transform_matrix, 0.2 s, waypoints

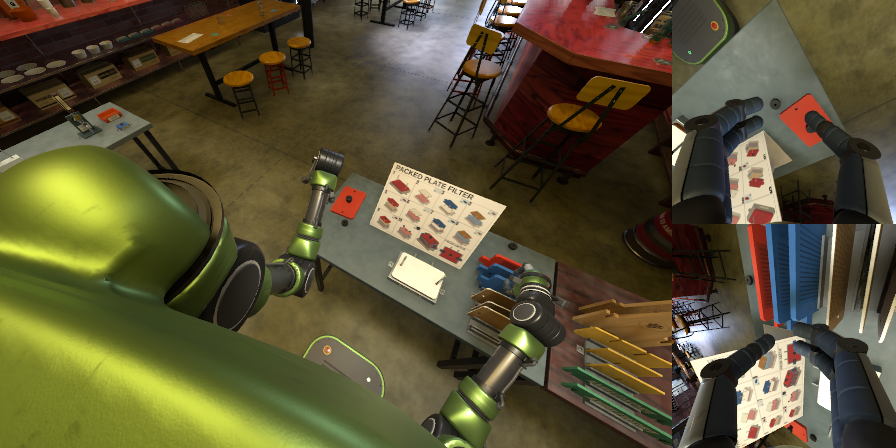R 600 -315 231, 59 -7 -80, -81 -4 -59, 20, tips 0 -19 145, 12 18 146, -12 18 147. L 573 386 232, 0 0 -100, 64 77 0, 46, tips 0 32 146, 12 -31 147, -12 -31 147. Base. Camera 93 38 920, 47 29 -84, 53 -85 0
right matrix: -0.011 -0.808 0.589 0.600 -0.997 -0.037 -0.069 -0.315 0.078 -0.588 -0.805 0.231; gripper: 0.020; thumb: 0.000 -0.019 0.145; index: 0.012 0.018 0.146; middle: -0.012 0.018 0.147
left matrix: -0.769 0.640 0.002 0.573 0.640 0.769 -0.003 0.386 -0.003 -0.001 -1.000 0.232; gripper: 0.046; thumb: 0.000 0.032 0.146; index: 0.012 -0.031 0.147; middle: -0.012 -0.031 0.147
base: 0.000 0.000 0.000

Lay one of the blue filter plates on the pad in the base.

right matrix: -0.006 -0.948 0.317 0.628 -0.998 -0.015 -0.066 -0.362 0.068 -0.317 -0.946 0.220; thumb: 0.000 -0.019 0.146; index: 0.012 0.018 0.147
left matrix: -0.769 0.640 0.001 0.573 0.640 0.769 -0.002 0.386 -0.002 -0.001 -1.000 0.232
